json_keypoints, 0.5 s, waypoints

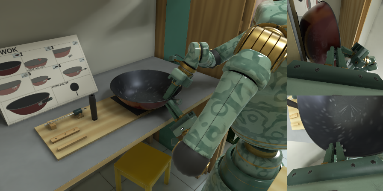R 370 157 98, 35 39 -85, 0 -91 -42, 9. L 349 171 77, 81 -19 56, -57 -2 82, 8. Base. Camera 24 830 537, 49 -71 -50, -82 -57 1
{"right": {"points": [327.9, 109.8, 200.1, 370.3, 169.9, 104.3, 370.4, 144.0, 92.3]}, "left": {"points": [252.2, 194.3, 9.7, 340.8, 170.8, 88.3, 356.9, 171.3, 65.4]}, "base": [0.0, 0.0, 0.000]}

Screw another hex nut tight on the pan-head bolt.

{"right": {"points": [327.8, 109.8, 200.3, 370.1, 168.8, 103.8, 370.2, 144.7, 92.8]}, "left": {"points": [253.7, 192.4, 7.0, 341.6, 180.7, 90.6, 358.9, 158.3, 58.3]}, "base": [-0.2, 0.0, 0.000]}
